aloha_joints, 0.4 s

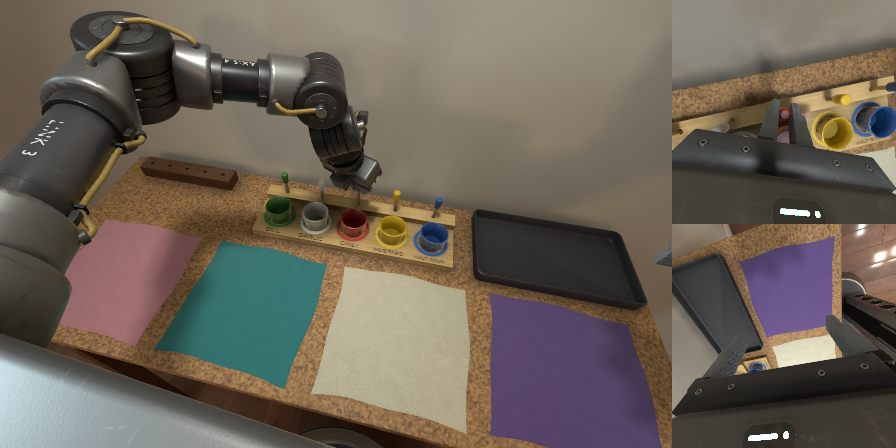R joints 135 50 -121 132 -75 23 -103, 400 -330 1093, 0 0 -100, -100 -1 0, 110. L joints 94 20 -105 91 -60 -16 138, 634 110 942, 39 -15 -91, -36 -93 0, 14. Torso joints 755. Base. Head 16 51. Camera 124 21 1445, 61 17 -78, 27 -96 0
[1.639, 0.356, -1.829, 1.597, -1.046, -0.272, 2.407, 0.13, 2.348, 0.864, -2.111, 2.304, -1.313, 0.406, -1.791, 1.00, 0.755, 0.000, 0.000, 0.000, 0.275, 0.889]

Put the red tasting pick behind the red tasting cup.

[1.614, 0.354, -1.835, 1.584, -1.028, -0.291, 2.392, 0.09, 2.348, 0.865, -2.111, 2.305, -1.313, 0.406, -1.791, 1.00, 0.755, 0.000, 0.000, 0.000, 0.275, 0.889]
